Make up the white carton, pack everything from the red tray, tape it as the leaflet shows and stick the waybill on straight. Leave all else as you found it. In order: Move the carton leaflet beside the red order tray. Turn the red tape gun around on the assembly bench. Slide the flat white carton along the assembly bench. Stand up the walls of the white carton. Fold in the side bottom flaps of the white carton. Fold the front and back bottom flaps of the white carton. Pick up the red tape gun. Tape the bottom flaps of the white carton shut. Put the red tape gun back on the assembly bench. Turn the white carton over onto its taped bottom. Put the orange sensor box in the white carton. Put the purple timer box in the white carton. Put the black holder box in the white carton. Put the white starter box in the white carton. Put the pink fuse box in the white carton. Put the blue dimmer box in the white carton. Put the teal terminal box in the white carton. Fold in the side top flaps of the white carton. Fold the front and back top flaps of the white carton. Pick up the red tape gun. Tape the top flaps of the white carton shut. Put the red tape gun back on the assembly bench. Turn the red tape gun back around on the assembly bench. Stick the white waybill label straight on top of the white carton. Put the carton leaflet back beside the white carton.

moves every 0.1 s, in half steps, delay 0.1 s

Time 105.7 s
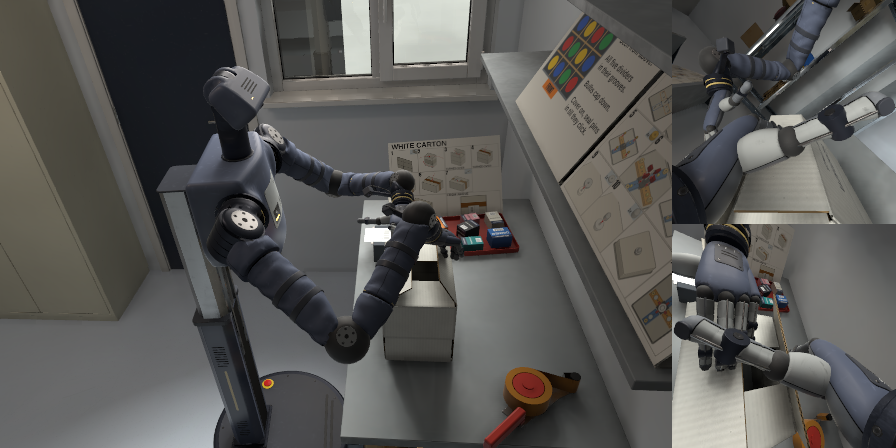C535 R546706488497600496569505572087t622504533i518602625m500610625r487607622l471603603e489690413 L528716512495586449509551586085t622496533i521398626m504393625r491391621l471397603e484712609

R473556503 L528546500
R484556500 L520544501m499501501
R492546499 L512536502m499502501r499502501
R498530500
Ri501498501 Li499499500r500501500
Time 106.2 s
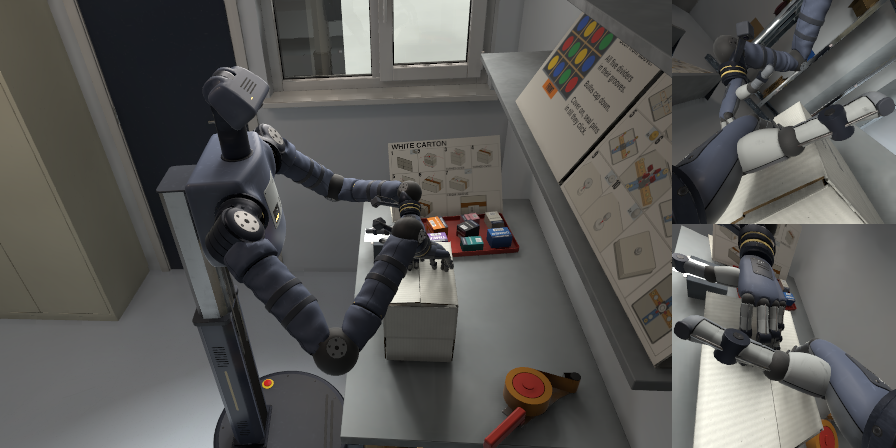C535 R542715488497600496569504572085t622504533i520598627m499611624r487607622l471603603e485694411 L532723512495586449509551585088t622496533i522395625m505392625r488393622l471397603e483714607

Ri500501500m501499501
Rm501498501 Li499500500
R496498499497502506500t490489533i501497499m505487501r500492500l501495503 L494496503504502501500i499502500
R488474502497506506500t469484561i501493499m505483501r500488500l501492504 L477474507504506501500i499503501
R492454501497508506500t440487575i501491499r500489500l501492504 L460458511502508500500
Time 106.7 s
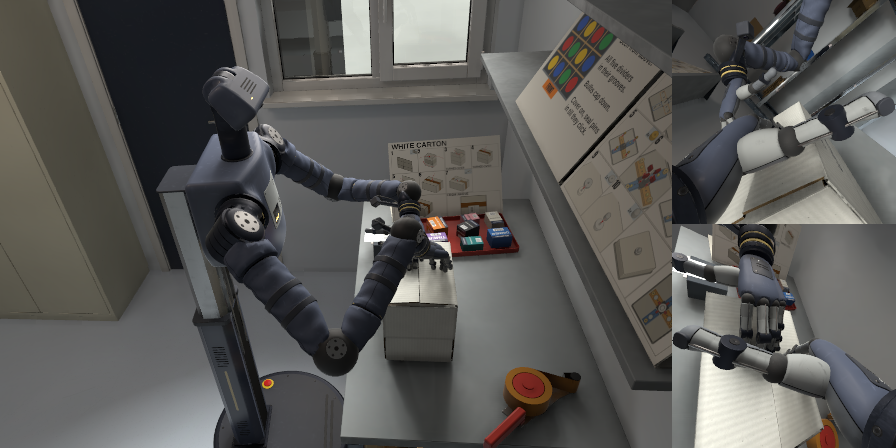C535 R541712488496600496570505571090t613494565i520598626m503600625r487599622l471598606e485694411 L530721513494586450510551586088t622496533i521396624m504391625r488393621l471397603e483714608

R508448501498508504500t415501559i501489500m501487500r500489500l501492504 L450452512502508500500i500499500
R525448497t421511532i500487500m500487500r500488500l501492503 L446450511m500501500
R536446488i500494500m500488500r500489500l501491502 L450448516
R534440472t478512502i500495500m500495500r500495500l501497500 L464440528
R518432452502502500500t494512500i500497500m500497500r500496500 L486428549
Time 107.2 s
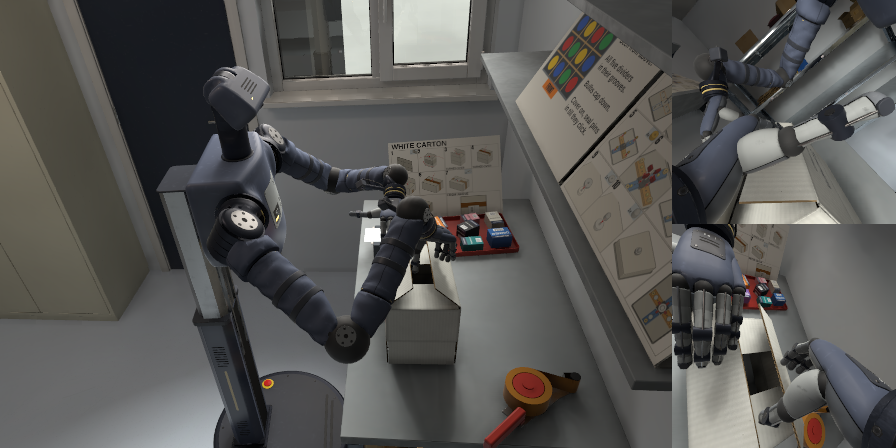C535 R547696484494600496573507568067t515501624i521583625m504583625r487583622l473582611e492686413 L518705519493587451513550586087t622496533i521395624m504394625r488393621l471397603e481710615

R524446437509510493500t499513500 L500428563502498502500
R551480432522524487500t500508501i500495500m500497500l499501498 L506442565504492501500
R573518431533536482500t501523498i500486499m500492499 L510462562504488501500
R584540428537542481500t500504500i500498500m500499500 L515474558506488503500
R579552421535544480500t500498499i500504500m500502500 L517480555508486503500
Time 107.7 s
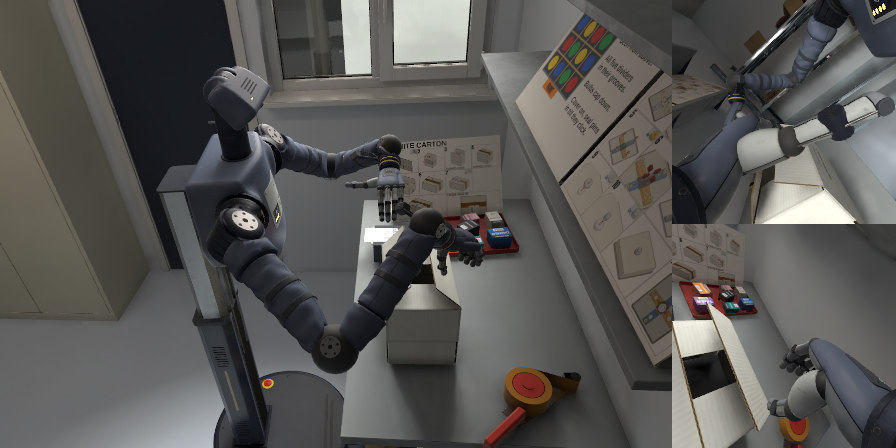C535 R561695469507598516586485549038t515522624i521573625m504577624r487581622l473583609e482689405 L520693534496588453506547588087t622496533i521395624m504394625r488393621l471397603e480702626

R568558412535546480500 L517480555506486501500
R551560404533546482500t500495500 L513482554506486501500e479470538
R535562398530546486500 L511484552506488501500
R524562394530546488500 L512482548506488501500
R516566393530546490500 L512484548506488501500
